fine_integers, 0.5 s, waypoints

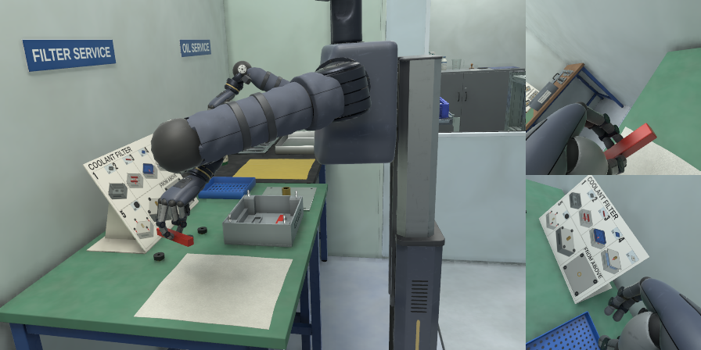R 508 -463 1118, -1 0 -100, 87 50 0, 26, tips 15 27 124, 24 68 126, 7 67 125, -10 41 66, -22 39 60. L 465 198 990, 8 13 -99, -54 -83 -16, 13, tips 16 -33 124, 24 -62 125, 6 -62 125, -10 -43 55, -22 -41 51. Base. Camera 84 1098 1396, 17 -94 -28, -99 -16 -6
50779,-46265,111798,-15721,-27121,-10,2591,1520,2658,12435,2420,6759,12585,653,6738,12530,-981,4064,6566,-2169,3926,5971,46516,19750,99030,-28641,8555,-593,1338,1560,-3345,12401,2378,-6176,12541,644,-6191,12454,-988,-4329,5542,-2166,-4147,5098,0,0,0

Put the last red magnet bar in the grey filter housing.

50204,-45954,112236,-15950,-27086,32,2507,1518,2665,12435,2418,6763,12583,654,6653,12531,-982,4064,6578,-2152,3927,5976,45944,20032,99345,-28676,8567,-663,0,1713,-4786,11922,2280,-5494,12301,604,-5524,12192,-1003,-4360,5519,-2124,-4145,5098,-9795,-912,1935
